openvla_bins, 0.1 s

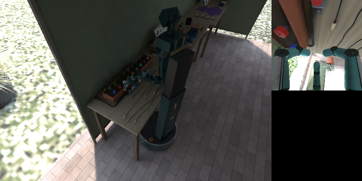R -95 -1 1632, -40 83 40, 54 56 -62, 37, tips 0 -28 136, 23 13 136, -23 13 136. Base. Camera 2154, -1 -68 -73

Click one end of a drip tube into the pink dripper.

134 135 131 142 121 112 62 128 128 128 128 128 128 128 128 128 128 128 128
